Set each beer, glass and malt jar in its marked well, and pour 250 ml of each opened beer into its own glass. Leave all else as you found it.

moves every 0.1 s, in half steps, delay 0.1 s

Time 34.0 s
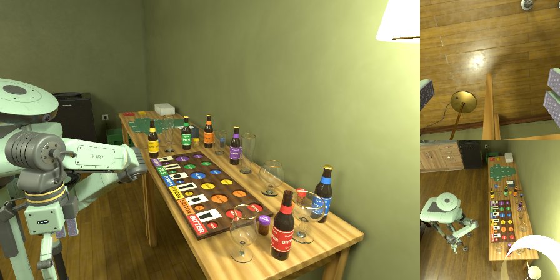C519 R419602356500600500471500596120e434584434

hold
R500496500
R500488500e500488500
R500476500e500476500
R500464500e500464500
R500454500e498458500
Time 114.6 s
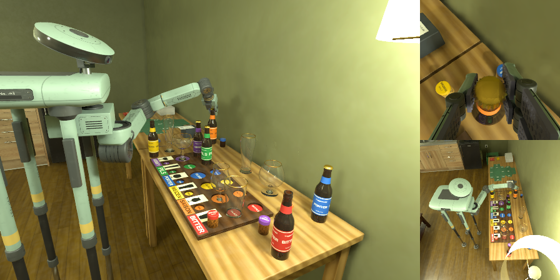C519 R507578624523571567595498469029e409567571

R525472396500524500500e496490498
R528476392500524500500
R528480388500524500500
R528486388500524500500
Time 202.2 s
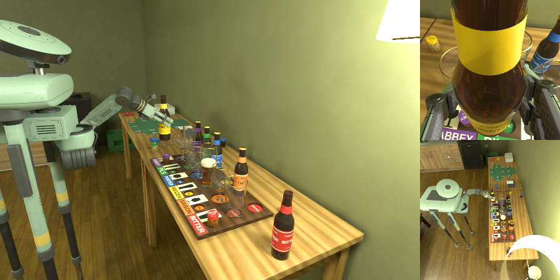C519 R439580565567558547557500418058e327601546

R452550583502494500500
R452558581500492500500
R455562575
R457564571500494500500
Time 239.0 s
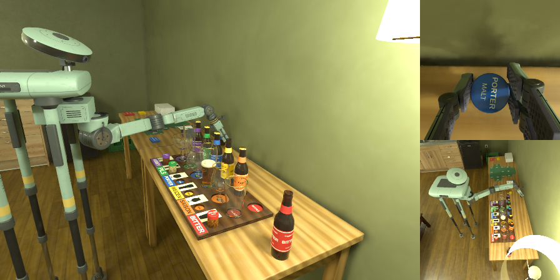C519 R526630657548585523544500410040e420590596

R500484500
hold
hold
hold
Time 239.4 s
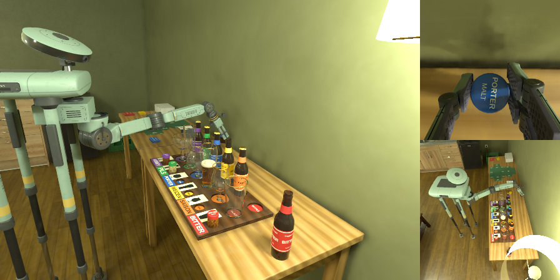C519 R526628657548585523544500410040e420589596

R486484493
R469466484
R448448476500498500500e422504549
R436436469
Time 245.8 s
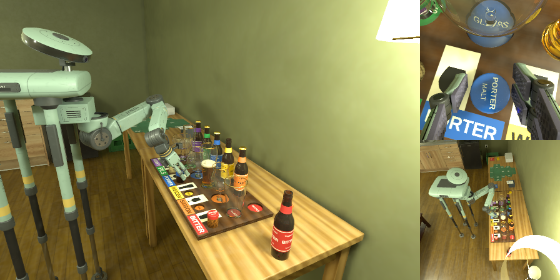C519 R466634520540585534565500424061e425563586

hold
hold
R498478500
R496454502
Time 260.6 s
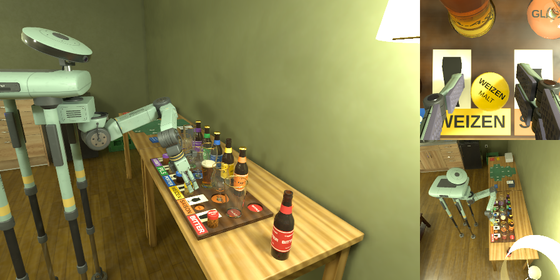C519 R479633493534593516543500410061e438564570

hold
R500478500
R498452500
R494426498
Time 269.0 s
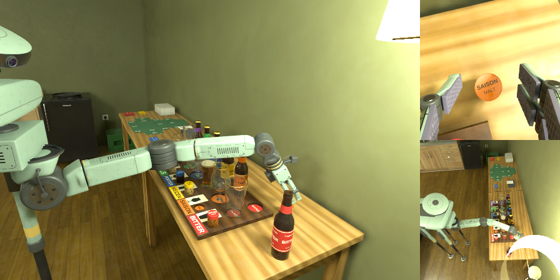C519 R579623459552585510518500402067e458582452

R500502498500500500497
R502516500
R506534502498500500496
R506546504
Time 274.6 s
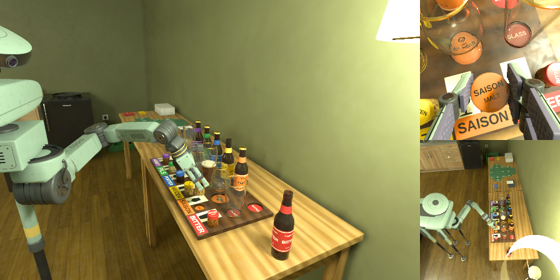C519 R492622466552585509518500402039e381585500

R498552500
R498530500
hold
hold
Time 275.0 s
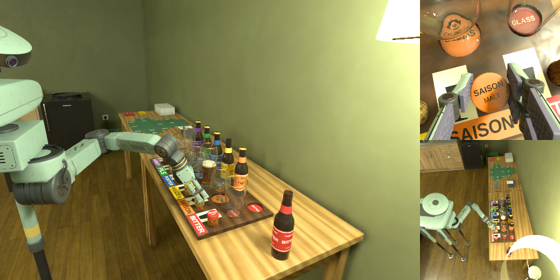C519 R492630466552585509518499402039e380589501

hold
hold
hold
R502502500
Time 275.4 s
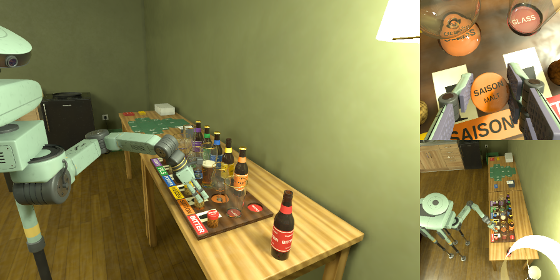C519 R492629466552585509518500402039e380589501

R502508498
R502510498
R500510500
R500510500
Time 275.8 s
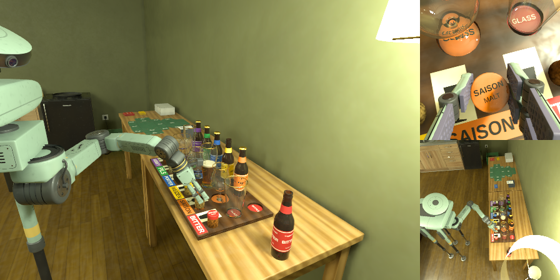C519 R492631466552585509518500402039e380590501

R498512500
R500510500
R500510500
hold
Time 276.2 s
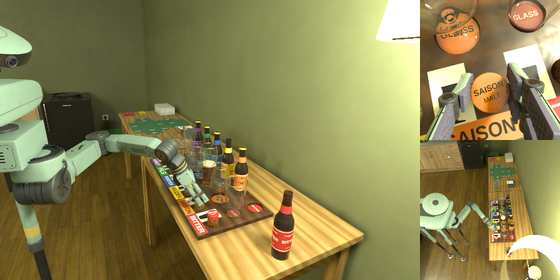C519 R492633466552585509518500402039e380591501

hold
hold
R500500500500500500521
hold
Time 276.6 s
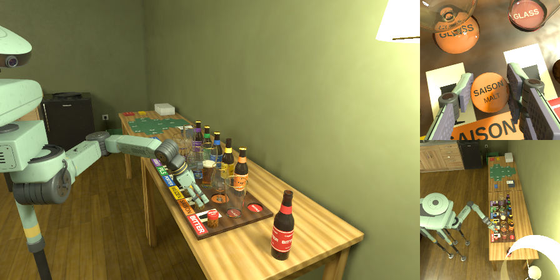C519 R492634465552585509518500402040e380591501

hold
hold
hold
hold
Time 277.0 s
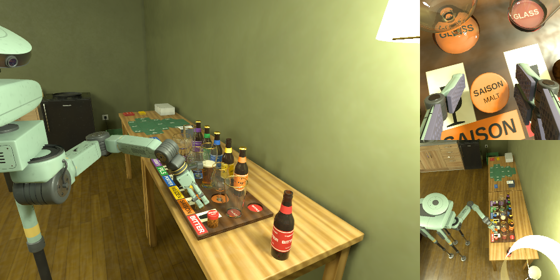C519 R492634465552585509518500402061e380591501

hold
hold
R498478500
R498456496502500500505
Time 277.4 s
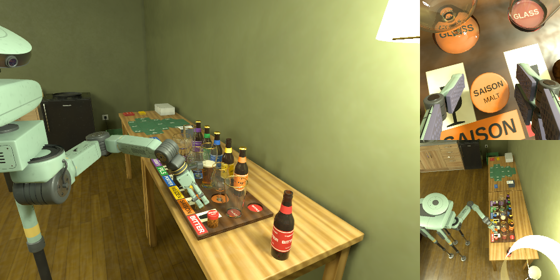C519 R492632465552585509518499402061e380590501

R497438480502502498500
R501438456502504494517
R509444428501508488500
R519456407501510486514
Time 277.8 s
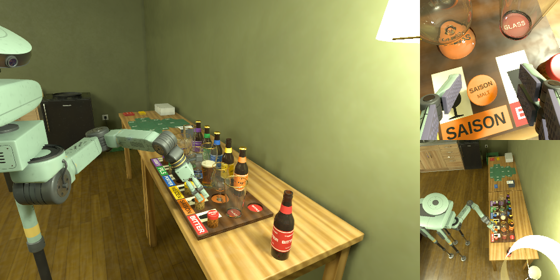C519 R492621460555583510516500401075e383584500

R527464396501510484500
R533472396503510484505
R545482403501510484500
R561492408501512482500
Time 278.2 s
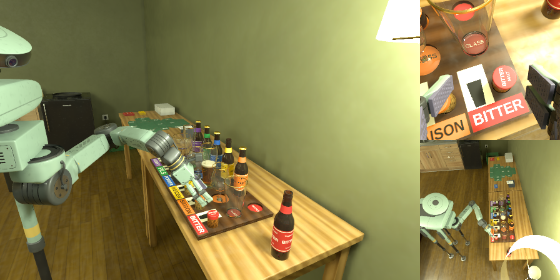C519 R499614436565576506508501400086e398580498

R578498419501512482500
R589500430499512482500
R596500441499512482500
R598500449499510484500
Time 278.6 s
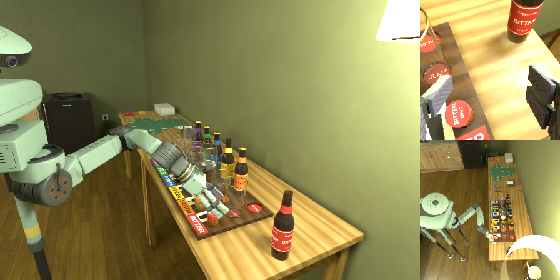C519 R514614422573568501501500400086e416583492

R594500452499510484500
R585500458499510484500
R568500467499508488500
R552500478501506490500
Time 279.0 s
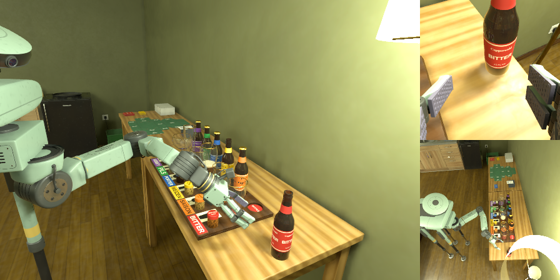C519 R534614411580560495494500400086e429586485

R529500490
hold
hold
hold
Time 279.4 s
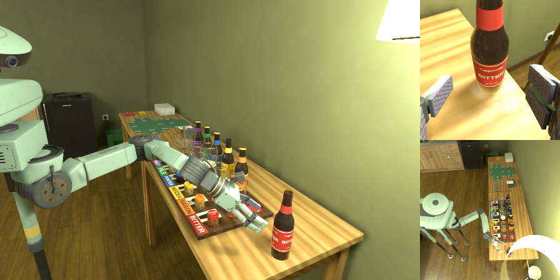C519 R538614410581558494492501400086e431587483

hold
hold
R500500502
hold
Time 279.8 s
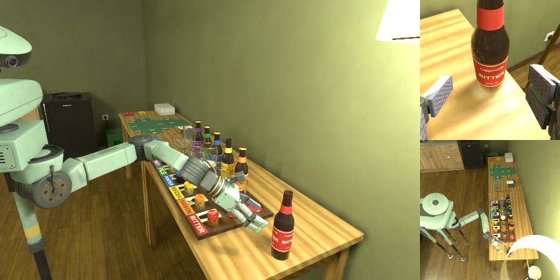C519 R538614410581558494492501400086e431588483

hold
hold
R516510499498500500500
R532522498498500500497e519508491
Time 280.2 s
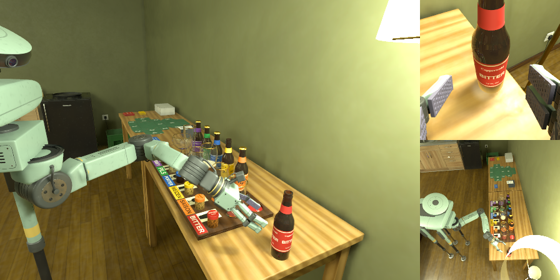C519 R538614410581558494492500400086e431588483

R548534495
R554534496
R552530496
R550526496500500498495
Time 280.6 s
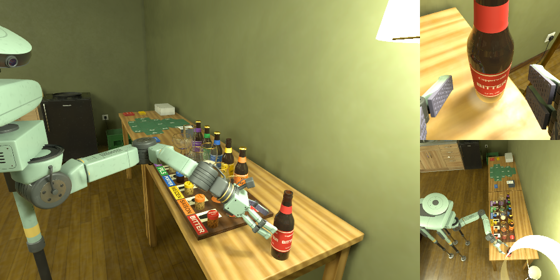C519 R548620409581558494493500400085e437591479

R544518497
R540512499
R536508499
R530508498
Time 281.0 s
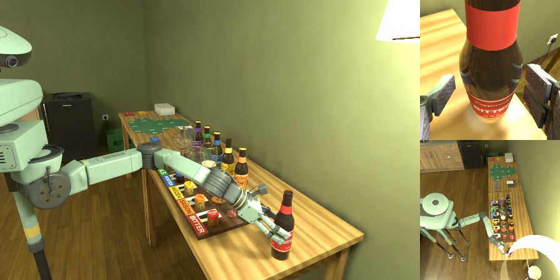C519 R558624409582557494493500400081e442593474

R520504497
hold
hold
R498500500500500500467
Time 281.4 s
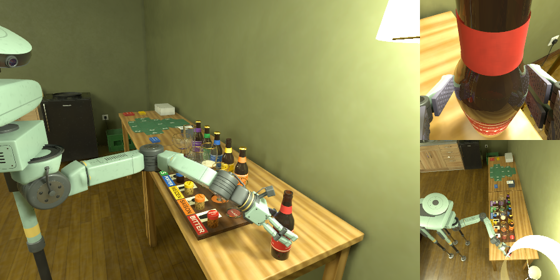C519 R560624408582557494493500400081e443594473

hold
hold
hold
hold
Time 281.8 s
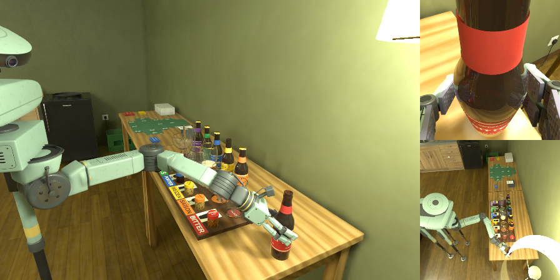C519 R560624408582557494493500400064e443594473

hold
hold
hold
hold
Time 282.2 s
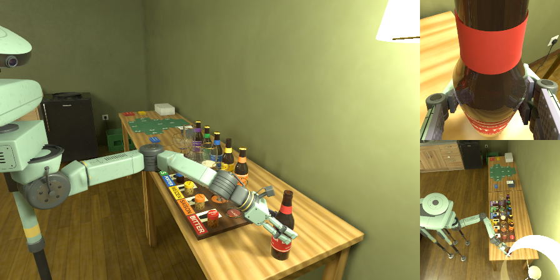C519 R560624408582557494493500400057e443594473

hold
R500494500
R500488500
R500476500
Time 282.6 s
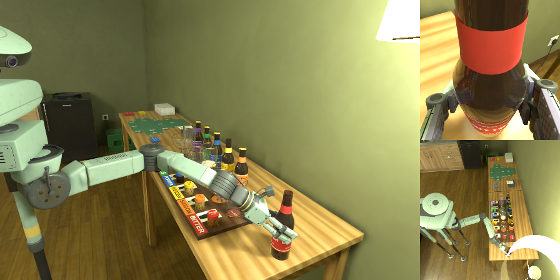C519 R560624408582558494493500400057e443593473

R500464500
R500464500
R498468500e498476502
R498480500
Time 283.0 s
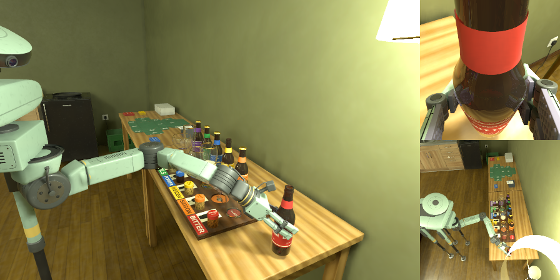C519 R560619408582558494493500400057e443590473

R498488500
hold
hold
hold
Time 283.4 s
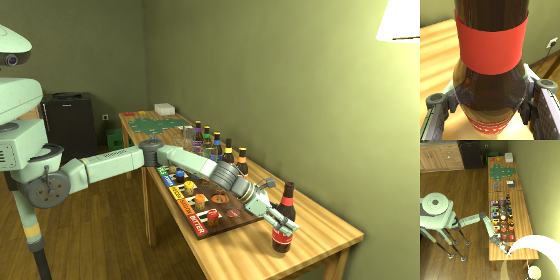C519 R560617408582557494493500400057e443589473

hold
hold
R498496500
hold
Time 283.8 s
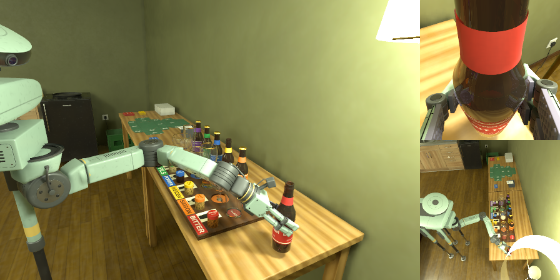C519 R560617408582557494493500400057e443589473

hold
R500496500
hold
R490496503500498500500
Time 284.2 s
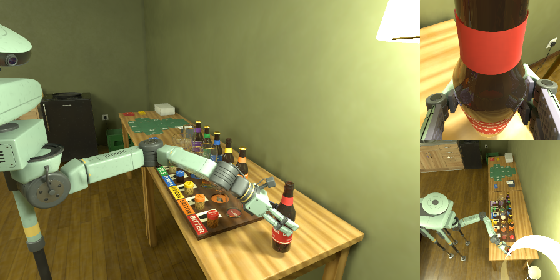C519 R560617408582557494493500400057e443589473

R469494508500496498500
R449492516500492498500
R430490523500488500500
R420490526500484502500
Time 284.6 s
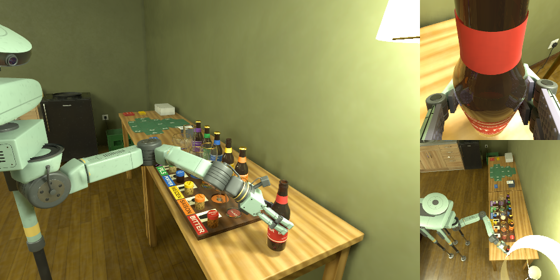C519 R551616411582557498498500400057e438589478

R416490526500484502500
R418490526500484500500e460488529
R420490524500486500500e460484527
R422492525500486500500
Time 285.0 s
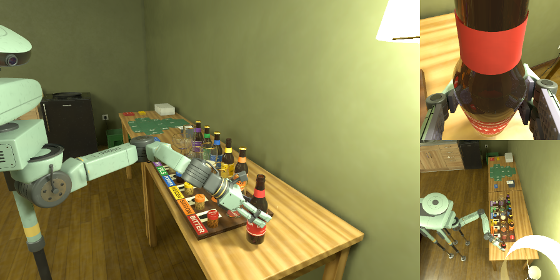C519 R536615416582557506508500400057e429587484

R426490523500486500500
R434494521500488502500
R447494518500490502500
R463494511500492500500
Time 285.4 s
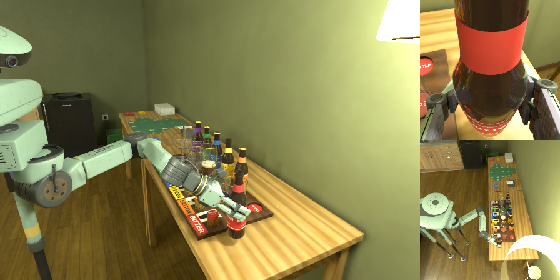C519 R522613420581557513516499401057e423586489

R482496505
hold
hold
hold
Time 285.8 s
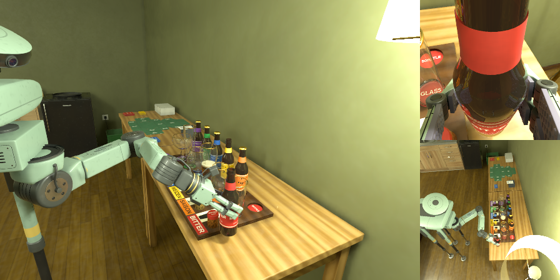C519 R518613422581557515519499402057e422586489

R498498500496502504500
R498498500489504507500
R498498502481508511500
R496500502475510510500
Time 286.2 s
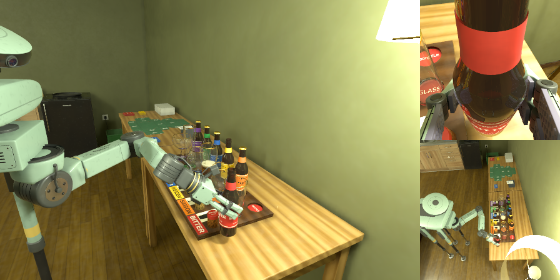C519 R518613422579560511517495402057e420587490

R494500500469510510500
R494500500467510510500
R494498500467512510500
R494498500467512510500
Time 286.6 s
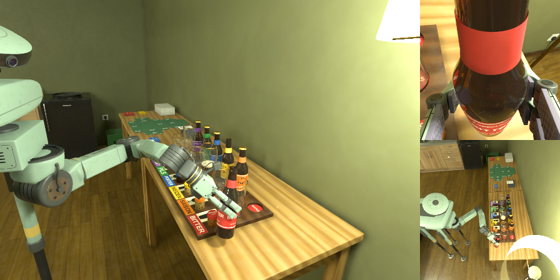C519 R517614422573567488509472404057e413595493

R494498500467512508500
R496498500468512506500
R496498500466512506500
R494498500466512506500
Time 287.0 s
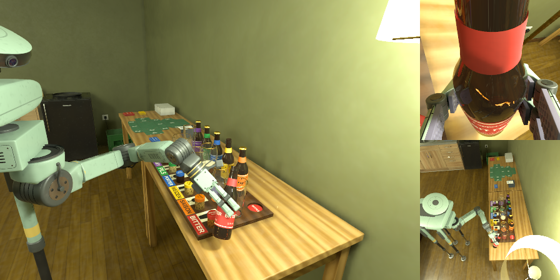C519 R516614421567565465503450413057e408605494

R494498500466512504500
R494496500464512503500
R494496500464510501500
R496498502466510502500
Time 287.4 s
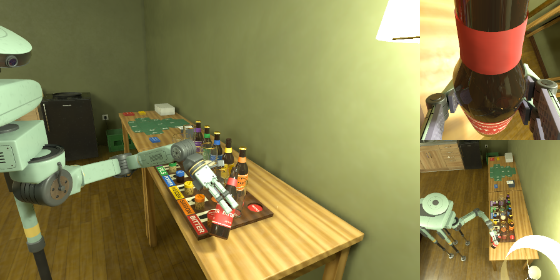C519 R516614421563557447499432426057e404617493

R496498500464508499500
R496496500464508499500
R496496500466508500500
R496496500470506500500
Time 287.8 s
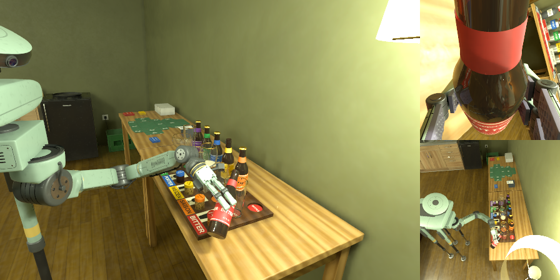C519 R515613421559541430495416446057e401629489

R496498500478504498500
R496498500484502499500
hold
R500498502496500500500
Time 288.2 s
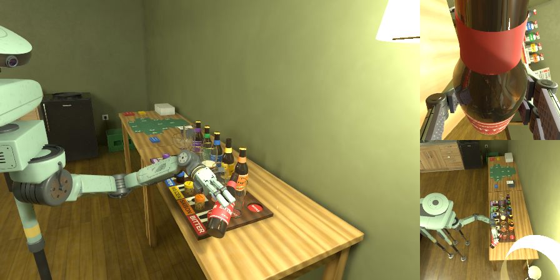C519 R514613421557530424493409459057e400636486

hold
hold
hold
hold
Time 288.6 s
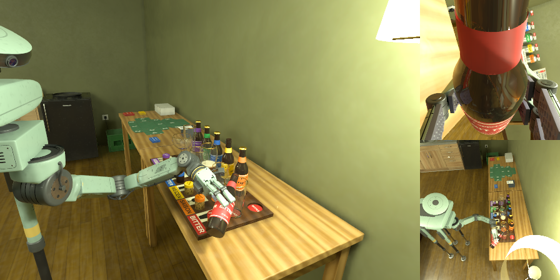C519 R514613422557530423492409459057e400636486

hold
hold
hold
R498492496493496510500
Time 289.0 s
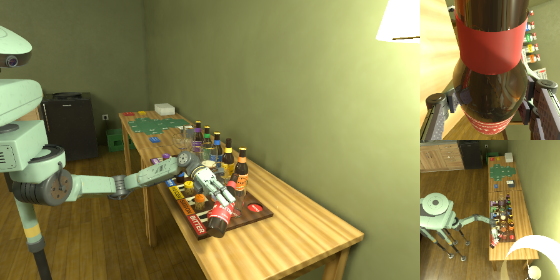C519 R514613421557530423493409459057e400636486

R500486494487494519500
R501478492480492525500
R503474492478490527500
R505472492478488529500
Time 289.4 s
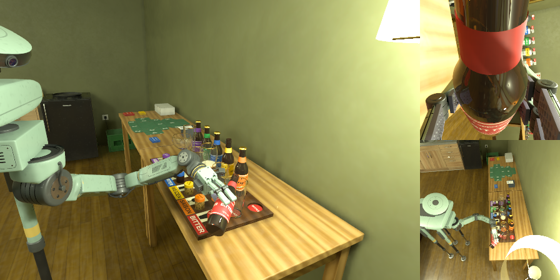C519 R514611420557530423507405468057e401632487

R506470494478488529500
R508472497478488529500
R508472499478490529500
R510470499478490527500
